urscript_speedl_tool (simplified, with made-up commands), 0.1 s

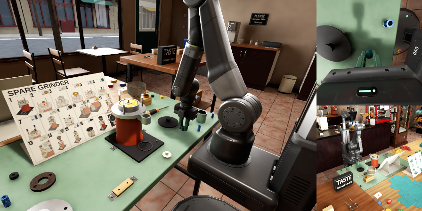R 156 481 757, 0 100 0, 77 0 -63, 20. Base. Camera 515, 2 43 90, 100 -5 0

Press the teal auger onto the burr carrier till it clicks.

speedl(in_tool([-0.077, -0.055, -0.212, 0.00, 0.00, 0.00]), a=5)
rq_move(254)
set_base([0.000, 0.000, 0.00])
